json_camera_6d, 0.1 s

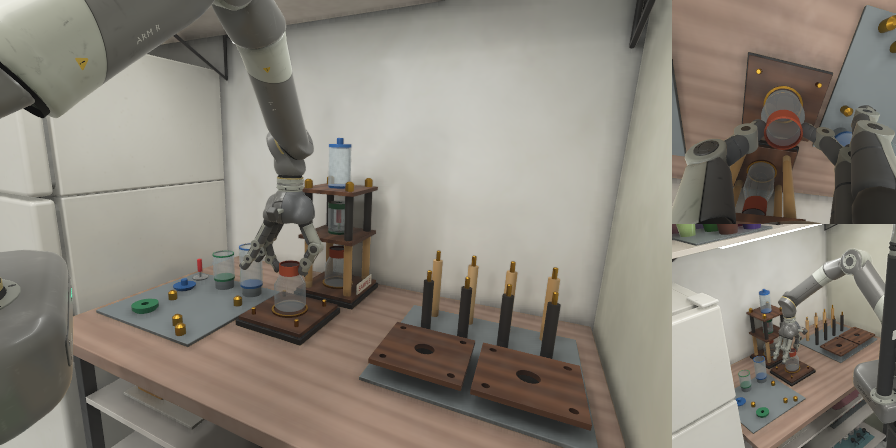R -108 95 869, -4 97 22, -95 -10 31, 43, tips 0 -35 176, 30 101 174, 0 31 178, -30 101 174. Base. Camera 417, 2 -98 -21
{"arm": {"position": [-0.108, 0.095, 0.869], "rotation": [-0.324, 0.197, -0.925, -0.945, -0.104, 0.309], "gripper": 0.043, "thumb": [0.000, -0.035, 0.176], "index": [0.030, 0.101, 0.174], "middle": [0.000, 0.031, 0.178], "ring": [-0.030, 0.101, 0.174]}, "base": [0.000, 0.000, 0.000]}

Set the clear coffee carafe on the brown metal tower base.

{"arm": {"position": [-0.109, 0.099, 0.870], "rotation": [-0.325, 0.198, -0.925, -0.945, -0.104, 0.309], "gripper": 0.028, "thumb": [0.000, -0.019, 0.172], "index": [0.030, 0.108, 0.170], "middle": [0.000, 0.006, 0.170], "ring": [-0.030, 0.108, 0.170]}, "base": [0.000, 0.000, 0.000]}
